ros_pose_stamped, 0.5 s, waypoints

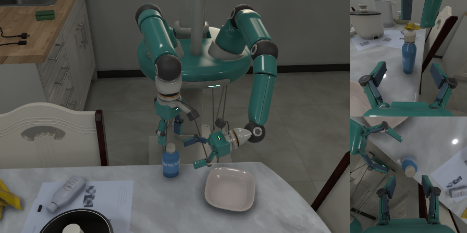R 666 -144 161, 5 1 -100, 72 -70 3, 60. L 663 -85 76, 21 -96 -18, -98 -22 0, 96. Camera 1466 -173 849, -79 4 -61, 6 100 0
right_pose: {position: {x: 0.6660, y: -0.1441, z: 0.1610}, orientation: {x: 0.921, y: 0.389, z: 0.024, w: 0.005}}
right_gripper: {position: 0.0600}
left_pose: {position: {x: 0.6631, y: -0.0855, z: 0.0756}, orientation: {x: 0.599, y: -0.481, z: 0.500, w: 0.400}}
left_gripper: {position: 0.0960}

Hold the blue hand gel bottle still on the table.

right_pose: {position: {x: 0.6666, y: -0.1441, z: 0.1615}, orientation: {x: 0.921, y: 0.389, z: 0.024, w: 0.005}}
left_pose: {position: {x: 0.6654, y: -0.0861, z: 0.0797}, orientation: {x: 0.604, y: -0.505, z: 0.472, w: 0.396}}
